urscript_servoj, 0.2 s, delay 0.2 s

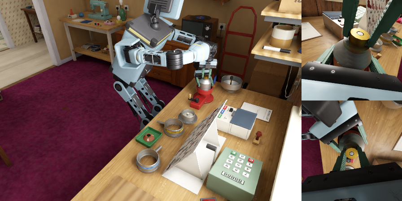R joints 126 16 -95 85 98 -89 -35, 531 -40 947, 0 -1 -100, 97 25 -1, 33. L joints 97 33 -94 108 9 -21 64, 536 -47 882, 49 -81 -33, -86 -52 1, 85. Torso joints 386. Base. Camera 790 -1383 1687, -38 72 -58, 90 44 -3
servoj([2.2059, 0.2769, -1.6513, 1.4858, 1.7087, -1.5475, -0.6183]) # right
rq_move(179) # right
servoj([1.6996, 0.5811, -1.6444, 1.8908, 0.1626, -0.3588, 1.1122]) # left
rq_move(58) # left
set_torso([0.386])
set_base([0.000, 0.000, 0.0000])

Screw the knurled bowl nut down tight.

servoj([2.2341, 0.2681, -1.6855, 1.4799, 1.7343, -1.5273, 0.2221]) # right
rq_move(209) # right
servoj([1.6996, 0.5787, -1.6490, 1.8866, 0.1649, -0.3609, 1.1121]) # left
rq_move(93) # left
set_torso([0.385])
